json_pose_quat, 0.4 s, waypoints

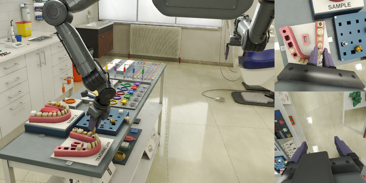R 605 -213 305, 0 0 -100, 0 -100 0, 94. L -17 412 88, 13 35 -93, 93 -36 0, 19. Base. Camera -1032 -28 690, 91 22 -37, 24 -97 3
{"right": {"position": [0.605, -0.213, 0.305], "rotation": [0.000, 1.000, 0.000, 0.000], "gripper": 0.094}, "left": {"position": [-0.017, 0.412, 0.088], "rotation": [0.109, -0.809, -0.556, -0.158], "gripper": 0.019}, "base": [0.000, 0.000, 0.000]}

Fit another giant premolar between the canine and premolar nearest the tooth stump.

{"left": {"position": [-0.017, 0.411, 0.076], "rotation": [0.109, -0.810, -0.555, -0.157], "gripper": 0.016}}
